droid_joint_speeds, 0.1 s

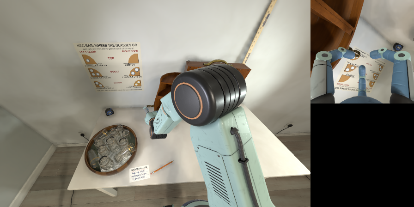R joints -27 30 127 22 -48 -101, 553 221 233, 89 17 -43, -20 98 -2, 40, tips 0 -28 133, 24 14 133, -24 14 132. Torso joints 306. Base. Head -3 43. Camera 52 206 784, 73 -4 -68, -5 -100 0

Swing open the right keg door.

[0.23, -0.01, 0.21, 0.00, -0.36, -0.48, 0.72, 0.000, 0.000, 0.000, 0.000, 0.000, 0.000, 0.000, 0.000, 0.000, 0.000, 0.000, 0.000, 0.00, 0.00, 0.00]
